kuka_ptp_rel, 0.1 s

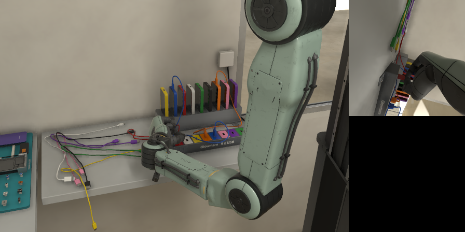R joints 48 -1 87 -82 -53 16, 244 -510 918, -71 -64 -30, 62 -77 15, 0, tips 22 49 129, 25 63 131, 9 54 76, -14 52 67. Torso joints 745. Camera 285 672 1612, -2 -88 -47, -100 2 -1

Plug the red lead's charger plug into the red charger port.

PTP_REL {A1 -0.03, A2 0.02, A3 -0.10, A4 -0.04, A5 -0.02, A6 0.09}
